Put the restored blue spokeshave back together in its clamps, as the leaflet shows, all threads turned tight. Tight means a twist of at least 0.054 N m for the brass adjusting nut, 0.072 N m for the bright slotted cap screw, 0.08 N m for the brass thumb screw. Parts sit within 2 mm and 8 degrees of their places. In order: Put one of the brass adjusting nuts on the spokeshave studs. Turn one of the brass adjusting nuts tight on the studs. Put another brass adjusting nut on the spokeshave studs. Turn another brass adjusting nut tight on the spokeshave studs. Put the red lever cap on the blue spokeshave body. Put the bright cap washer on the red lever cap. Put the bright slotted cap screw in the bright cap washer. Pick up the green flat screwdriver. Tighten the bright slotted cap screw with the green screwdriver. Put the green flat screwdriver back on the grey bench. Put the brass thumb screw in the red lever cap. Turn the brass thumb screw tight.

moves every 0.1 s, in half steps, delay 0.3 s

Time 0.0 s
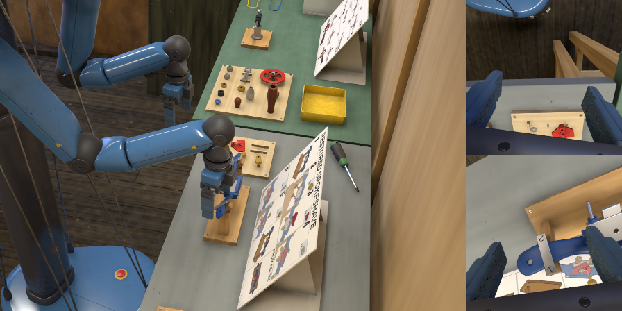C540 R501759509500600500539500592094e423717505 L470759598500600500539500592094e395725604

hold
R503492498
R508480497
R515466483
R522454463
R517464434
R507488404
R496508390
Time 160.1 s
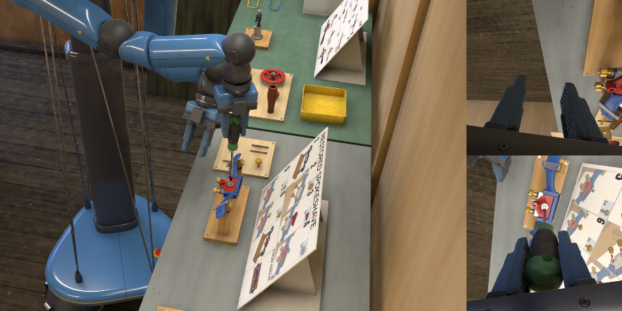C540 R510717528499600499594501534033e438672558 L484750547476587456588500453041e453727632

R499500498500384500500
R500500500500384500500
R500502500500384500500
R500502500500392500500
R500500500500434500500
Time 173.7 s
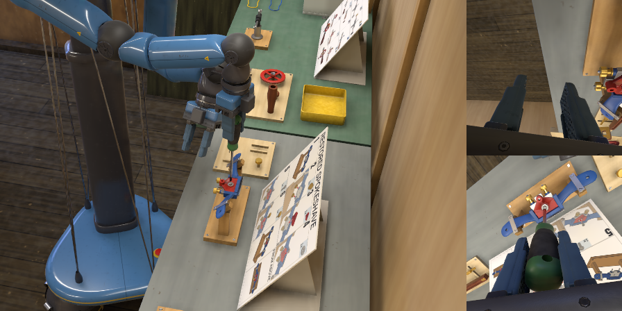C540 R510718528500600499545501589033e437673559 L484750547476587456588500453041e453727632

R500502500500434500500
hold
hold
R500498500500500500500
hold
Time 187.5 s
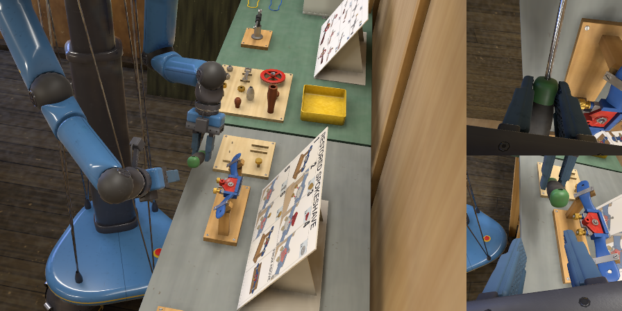C540 R470742513538556573590459485045e401695534 L492757553494595468597499477027e453726634

L597482569520442474500
L595492558509432483500
L590502544495416496500
L588512535485406504500
L590518529482404503500
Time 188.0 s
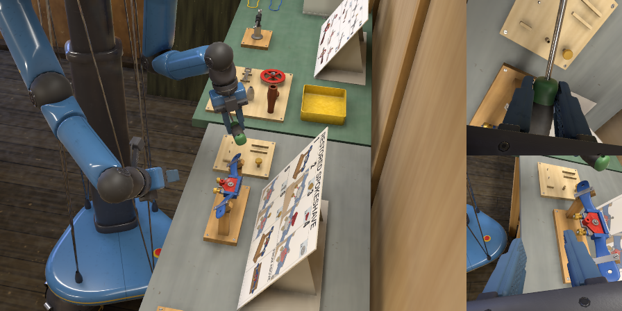C540 R470742513538556573590459485045e401695534 L513749573523597494595479522027e453727630

L595524525484404502500
L600530521484404502500
L602534517484404499500
L598534515486404498500
L594534513486404498500
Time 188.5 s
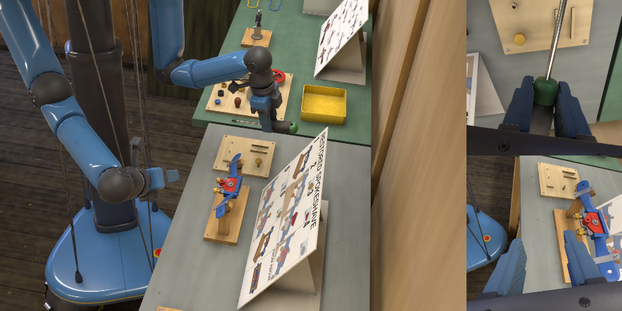C540 R470742513538556573590459485045e401695534 L538753582522598504544487589027e464729617

L587534511488402497500
L587536508487406500500
L593540506486412501500
L598544503484414502500
L594550498482410503500
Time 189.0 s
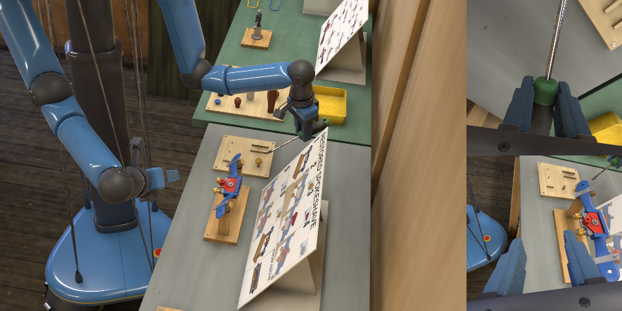C540 R470742513538556573590459485045e401695534 L567764586515598509447500585027e484726609

L586550494484410505500
L575546492488416507500
L555540493489428506500
L529536495492444503500
L510530497495464504500
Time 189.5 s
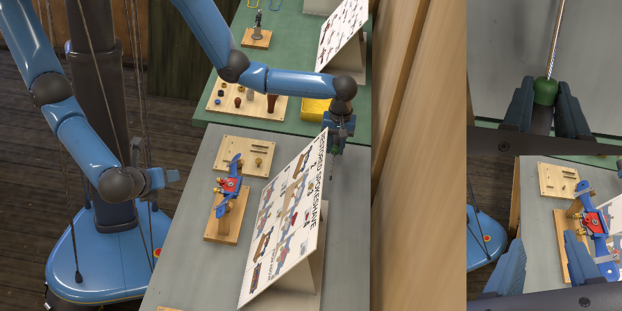C540 R470742513538556573590459485045e401695534 L592778585504600503401504516027e510716604

L503520500
L500516500499496498500
L500514500
L500512500500500500500
R500498500
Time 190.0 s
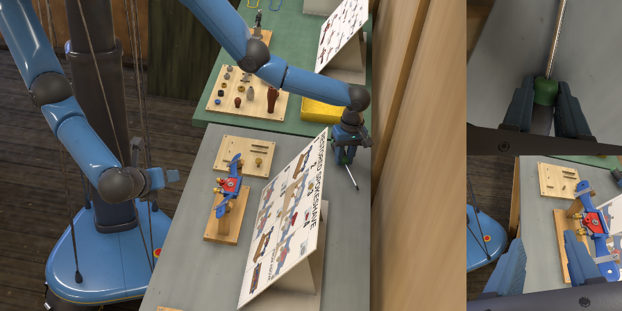C540 R470742513538556573590459485045e401695534 L598786584500600500402500479027e523706603

hold
hold
hold
L500502500500500500511
hold
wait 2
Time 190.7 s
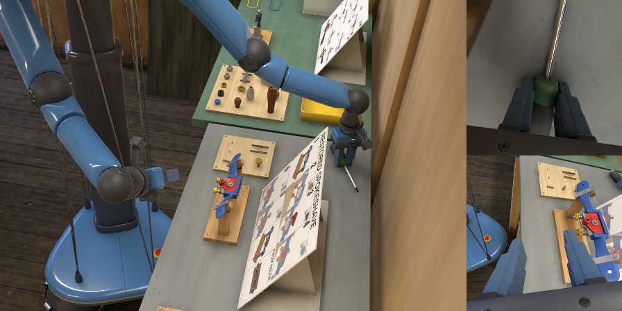C540 R470742513538556573590459485045e401695534 L598788584500600499402500479027e524705602

hold
hold
L500494500
L498486501
L497472500
L497454500
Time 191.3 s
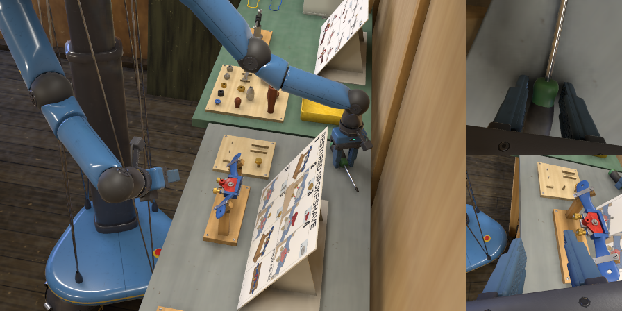C540 R470742513538556573590459485045e401695534 L598789584500600500402500479038e524705602

L493438498
L479426496
L472422494
L471432492
L477446493
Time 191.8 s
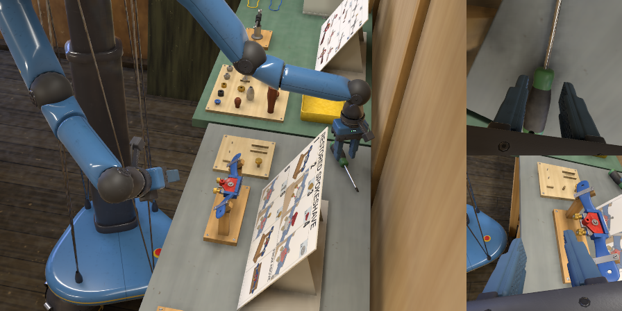C540 R470742513538556573590459485045e401695534 L597779584500600499402500479038e520709603

L486464495
L492482499
L497494500
hold
hold
